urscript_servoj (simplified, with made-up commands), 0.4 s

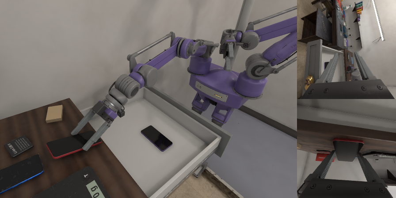R joints -13 72 92 -17 29 19, 896 -1 167, 83 5 -55, -6 100 0, 73. L joints -63 -34 118 -81 95 -5, 260 137 343, 82 53 -23, 27 0 96, 52. Torso joints 317. Camera 990 417 598, -56 -61 -56, -76 65 6
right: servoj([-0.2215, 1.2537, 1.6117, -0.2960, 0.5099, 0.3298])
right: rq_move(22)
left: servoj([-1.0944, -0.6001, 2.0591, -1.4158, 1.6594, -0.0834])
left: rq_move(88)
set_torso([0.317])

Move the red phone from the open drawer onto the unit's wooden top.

right: servoj([-0.2192, 1.3131, 1.6066, -0.2937, 0.5047, 0.3287])
right: rq_move(56)
left: servoj([-1.0929, -0.5990, 2.0588, -1.4160, 1.6579, -0.0838])
